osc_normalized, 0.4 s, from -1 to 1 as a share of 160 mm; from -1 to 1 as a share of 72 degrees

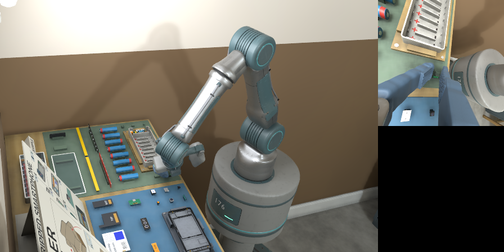R 367 -109 18, -45 -37 -81, -84 47 26, 17. Base. Camera 1198 658 958, -63 -55 -55, -71 69 13

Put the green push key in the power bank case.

[-0.002, 0.000, -0.006, 0.000, 0.000, 0.000, 0.74, 0.000, 0.000, 0.000]
